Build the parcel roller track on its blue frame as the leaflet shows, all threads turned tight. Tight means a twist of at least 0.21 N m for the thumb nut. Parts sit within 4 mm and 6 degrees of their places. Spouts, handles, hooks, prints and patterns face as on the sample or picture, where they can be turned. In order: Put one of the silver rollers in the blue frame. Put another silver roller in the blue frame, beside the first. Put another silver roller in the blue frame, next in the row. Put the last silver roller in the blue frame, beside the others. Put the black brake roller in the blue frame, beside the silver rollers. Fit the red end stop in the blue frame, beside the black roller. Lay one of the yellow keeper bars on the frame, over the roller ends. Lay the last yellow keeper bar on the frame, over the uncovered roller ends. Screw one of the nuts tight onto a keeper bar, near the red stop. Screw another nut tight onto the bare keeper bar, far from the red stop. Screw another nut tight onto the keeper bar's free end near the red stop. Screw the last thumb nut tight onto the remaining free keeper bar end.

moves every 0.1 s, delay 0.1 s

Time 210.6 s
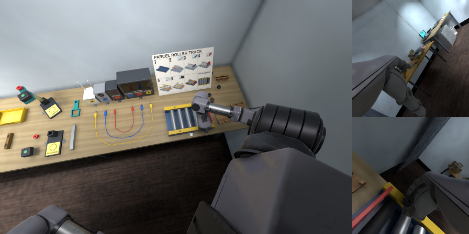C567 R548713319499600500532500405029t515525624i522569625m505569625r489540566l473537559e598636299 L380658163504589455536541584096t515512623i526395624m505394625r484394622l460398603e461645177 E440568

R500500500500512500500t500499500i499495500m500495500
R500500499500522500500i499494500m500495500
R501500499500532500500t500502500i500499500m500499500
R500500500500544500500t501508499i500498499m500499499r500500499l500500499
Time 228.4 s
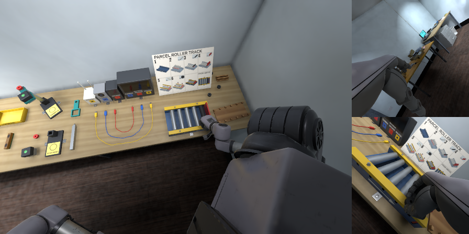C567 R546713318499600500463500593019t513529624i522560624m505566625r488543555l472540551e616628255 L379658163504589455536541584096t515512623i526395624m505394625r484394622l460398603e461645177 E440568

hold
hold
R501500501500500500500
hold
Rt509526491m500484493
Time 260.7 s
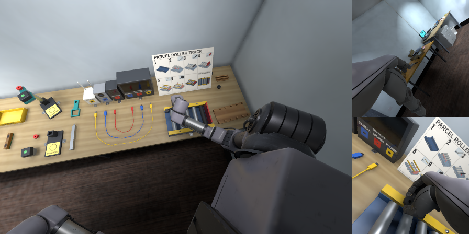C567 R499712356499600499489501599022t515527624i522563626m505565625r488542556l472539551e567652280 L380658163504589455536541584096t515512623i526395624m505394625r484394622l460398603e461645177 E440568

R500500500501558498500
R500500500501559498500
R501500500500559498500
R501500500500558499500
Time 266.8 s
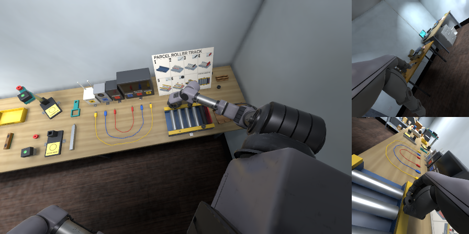C567 R500713355501600499401502513022t514527624i522564625m505565625r489540559l473538554e582642303 L380658163504589455536541584096t515512623i526395624m505394625r484394622l460398603e461645177 E440568

R499500500501556500500
R499500500501557500500r500501499l500501498
R499500500502559499500
R499500500502559499500
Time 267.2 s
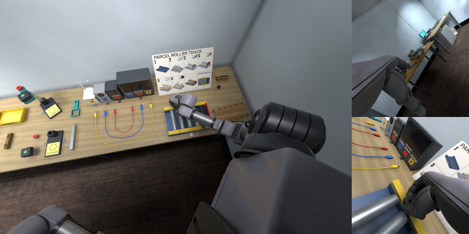C567 R500713355500600498440501580022t515527624i522564625m505565626r488541557l473539552e576650286 L380658163504589455536541584096t515512623i526395624m505394625r484394622l460398603e461645177 E440568

R499500501501558499500r500501499l500501499
R500499501501558499500
R500499500501558499500
R500499500501559499500
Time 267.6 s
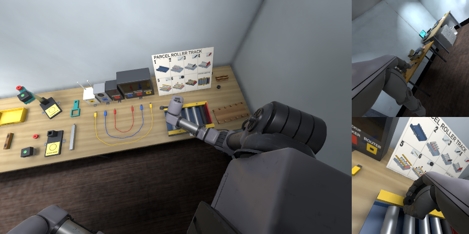C567 R500713356499600499520501598022t515527624i522564625m505565626r488543556l472540550e557653279 L380658163504589455536541584096t515512623i526395624m505394625r484394622l460398603e461645177 E440568

R500499500500558498500
R500499500500558498500
R500499500500555499500
R500498500500548499500
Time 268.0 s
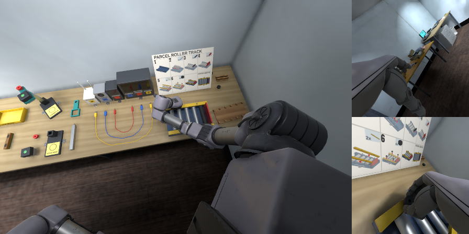C567 R500713356499600500586500551022t515527624i522564625m505565626r488543555l472540550e537650287 L380658163504589455536541584096t515512623i526395624m505394625r484394622l460398603e461645177 E440568

R500498500499531499500
hold
hold
hold
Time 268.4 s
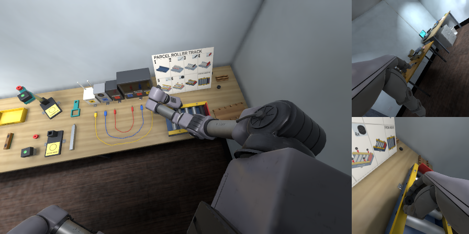C567 R500713356500600500600500507022t515527624i522564625m505565626r488543555l472540550e528645296 L380658163504589455536541584096t515512623i526395624m505394625r484394622l460398603e461645177 E440568

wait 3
R499498499
hold
R499498500
hold
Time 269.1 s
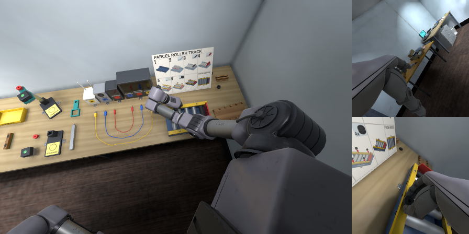C567 R500713356500600500600500508022t515527624i522564625m505565626r488543555l472540550e527645296 L380658163504589455536541584096t515512623i526395624m505394625r484394622l460398603e460645177 E440568

hold
R499498500500498500500t501507499i500496499m500495498
R499498500500495500500t500501500i500499500m500499500
R499498500500492500500t500499500i500501500m500501500
R499499500500488500500
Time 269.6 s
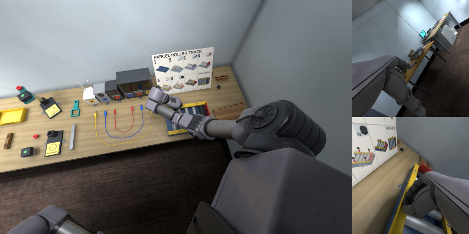C567 R500713356500600500599500511023t516527624i522565625m505565626r488543555l472540550e528645295 L380658163504589455536541584096t515512623i526395624m505394625r484394622l460398603e460645177 E440568

R499500500500479500500t500499500i500501500m500501500
R499501499500468500500t500498500i500501500
R500501499500456501500t500496500i500503500m500503500
R500501499500447501500t500498500m500503499
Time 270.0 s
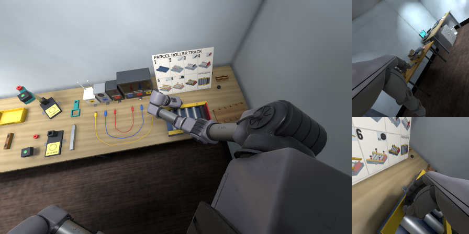C567 R500712356501600500592500540026t515526624i522567626m505567626r488543555l472540550e533648290 L380658163504589455536541584096t515512623i526395624m505394625r484394622l460398603e461645177 E440568

R500500499500442500500m500503499
R500500499500443500500i500502500r500499502l500499502
R500500500500443501500r500499505l500499504
R500501500500443501500r500499506l500499504
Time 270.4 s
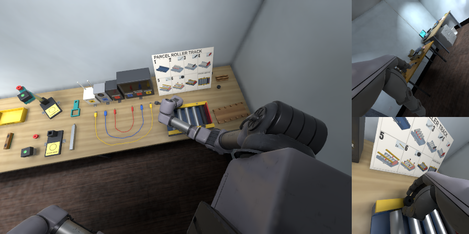C567 R499712356501600499536500593032t515523624i522569625m505571625r488542556l472540551e551653280 L380658163504589455536541584096t515512623i526395624m505394625r484394622l460398603e460645177 E440568

R501501499500442501500r500499506l500499505
R501500499499443501500r500499505l500499504
R501500499499441501500r500499504l500499504
R500499500499443502500m500499500
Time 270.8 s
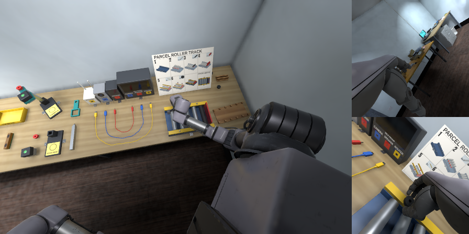C567 R499712355502600500455501589032t515523624i523571625m505571625r489541564l473538557e572651282 L380658163504589455536541584096t515512623i526395624m505394625r484394622l460398603e460645177 E440568

R501499500499444502500
R501499500499444501500
R501500501498444500500
R500500501498445500500
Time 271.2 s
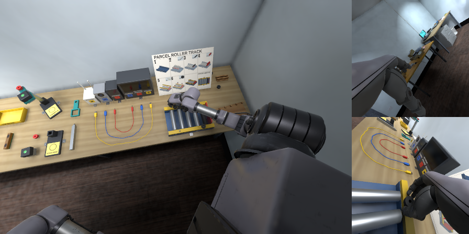C567 R500712355501600501404501529032t515523624i523571625m505570625r489540566l473538559e583644298 L380658163504589455536541584096t515512623i526395624m505394625r484394622l460398603e460645177 E440568

R500498501498443501500
R501498500497443501500
R501498500497441500500
R499498500498441500500
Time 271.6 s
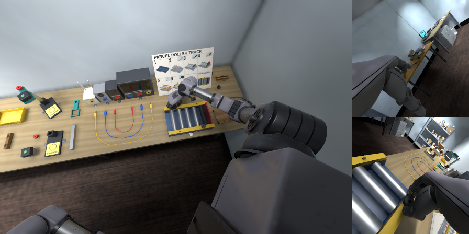C567 R500713355501600502412502452032t515523624i523571625m505570625r489540566l473538559e572639313 L380658163504589455536541584096t515512623i526395624m505394625r484394622l460398603e461645177 E440568

R499499500498442500500
R500499500498443499500
R500498500499447499500
R500498499499452498500
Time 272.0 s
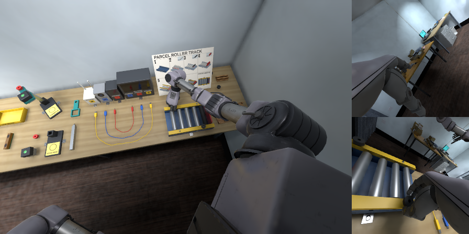C567 R500713356499600501477501403032t515523624i523571625m505570625r489540566l473538559e545638318 L380658163504589455536541584096t515512623i526395624m505394625r484394622l460398603e461645177 E440568

R500498499499469498500
R499498499499486498500
R501499500
hold
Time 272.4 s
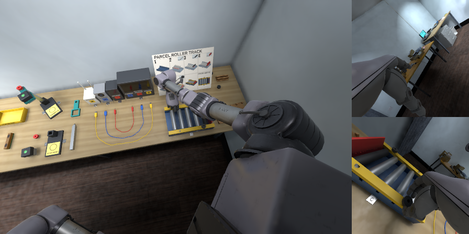C567 R500712356500600500523500403032t515523624i523571625m505570625r489540566l473538559e531635317 L380658163504589455536541584096t515512623i526395624m505394625r484394622l460398603e461645177 E440568

hold
hold
R500500500
R500501500
hold
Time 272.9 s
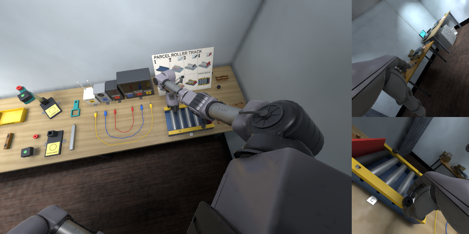C567 R500712355501600500524500403032t515523624i523571625m505570625r489540566l473538559e530634317 L380658163504589455536541584096t515512623i526395624m505394625r484394622l460398603e461645177 E440568

hold
R500500500500503500500i500498500m500499500
R500500500500505500500t500504500i500495500m500495500
R501500500500508500500i499495500m500495500
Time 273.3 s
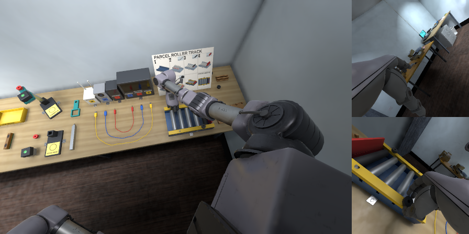C567 R500713355501600500521500402031t515524624i522569626m505570625r489540566l473538559e530634317 L380658163504589455536541584096t515512623i526395624m505394625r484394622l460398603e461645177 E440568

R501500500500512500500t499500500i499494500m500495500
R501501500500522500500t500499500i499494500m500495500
R500500500501533500500i499494500m500495500
R500500500501544500500t501507499i500497499m500497499
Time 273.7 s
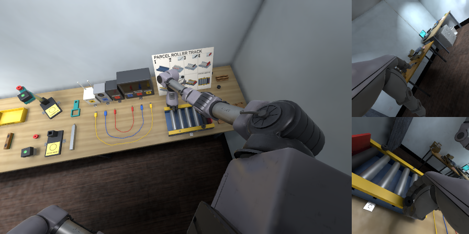C567 R501713355501600500497500400025t515524624i522563626m505564626r489540566l473538559e535636318 L380658163504589455536541584096t515512623i526395624m505394625r484394622l460398603e461645177 E440568

R500500500501553501500t501518496i499492497m500493496r500500498l500500498
R500500501500557501500t503528491i499488495m500488494r500500497
R500500500500558501500t503528490i499486494m500486493r500500497l500500497
R499500500500558501500r500500497
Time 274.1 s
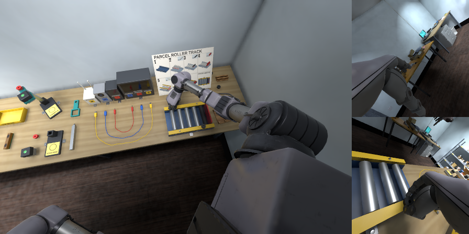C567 R500713355502600500430501429021t514527624i522562625m505564625r489540563l473538557e560639317 L380658163504589455536541584096t515512623i526395624m505394625r484394622l460398603e460645177 E440568

R499500500501559501500t503526491i499486495r500500497l500500498
R500500500501557501500r500500497l500500498
R500500500501556501500r500501497l500500498
R500500501501557501500
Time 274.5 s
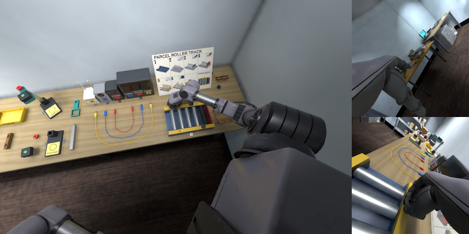C567 R500713355501600499400501503021t514528624i522563625m505564625r489540560l473538555e580641307 L380658163504589455536541584096t515512623i526395624m505394625r484394622l460398603e461645177 E440568

R500500501501556500500t504525491r500501498l500501498
R500500500501556499500
R500500500502557499500r500501498l500501498
R500500500502558499500
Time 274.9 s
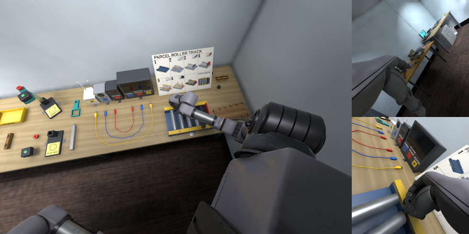C567 R499713355500600498433502574021t515528624i522563625m505564625r488541557l473539552e579648289 L380658163504589455536541584096t515512623i526395624m505394625r484394622l460398603e461645177 E440568

R500500500502559499500
R500500500501559499500r500501499l500501499
R500499500501558499500
R500499500501558499500
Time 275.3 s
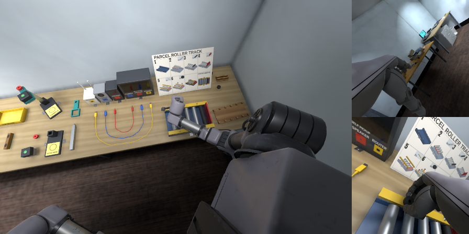C567 R499713356499600499510501599021t515528624i522563625m505564625r488543556l472540551e562653279 L380658163504589455536541584096t515512623i526395624m505394625r484394622l460398603e461645177 E440568

R500499500500558498500
R501499500500551498500
R501499499500542498500
R501499498500536499500t508526491
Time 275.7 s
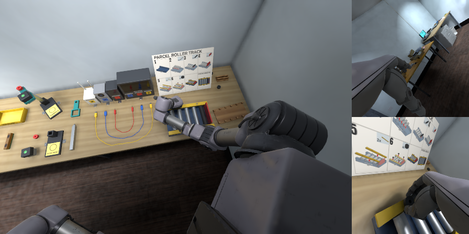C567 R500713356500600500576500565021t511528624i522563625m505564625r488543555l472540551e542652284 L380658163503589455536541584096t515512623i526395624m505394625r484394622l460398603e461645177 E440568

R500499500500534499500
R500498500500528499500t510526491m500487495
R500500500500499500500
Rt513526491
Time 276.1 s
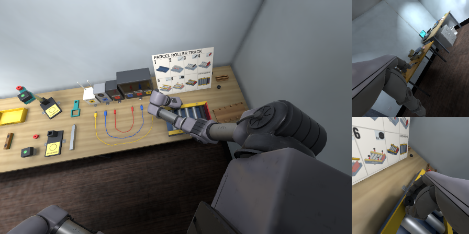C567 R500713356500600501595499530020t509528623i522562625m505564625r488543555l472540551e532648291 L380658163504589455536541584096t515512623i526395624m505394625r484394622l460398603e461645177 E440568

hold
hold
hold
R499500500500504500500
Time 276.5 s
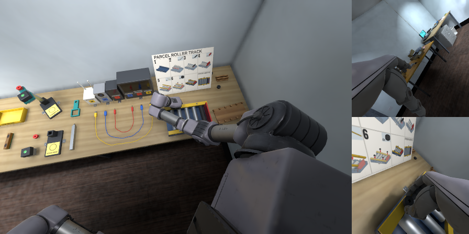C567 R500713356500600500591500540020t511527624i522563625m505563625r488543555l472540551e534649289 L380658163504589455536541584096t515512623i526395624m505394625r484394622l460398603e461645177 E440568

R499500500500507500500t512527490
R499500500500509500500
R499500500500509500500
hold
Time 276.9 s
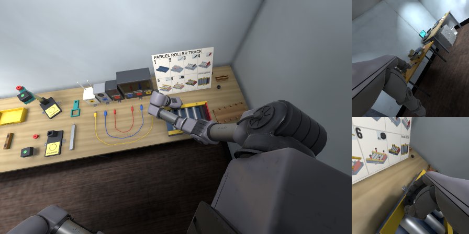C567 R500713356500600501595500532020t511527624i522563625m505563625r488543555l472540551e532648291 L380658163504589455536541584096t515512623i526395624m505394625r484394622l460398603e461645177 E440568

R500500500500503500500
Rt514527490
hold
R499500501t511521493i499489496m500491496
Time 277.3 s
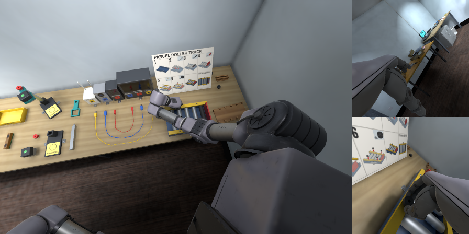C567 R500713356500600501595499530021t512527624i522563625m505563625r488543555l472540551e532647291 L380658163504589455536541584096t515512623i526395624m505394625r484394622l460398603e461645177 E440568

Rt503507499i500496499m500497499
Rt499500500i500501500m500501500
Rt500499500
Ri500501500
Rt501500500m500501500
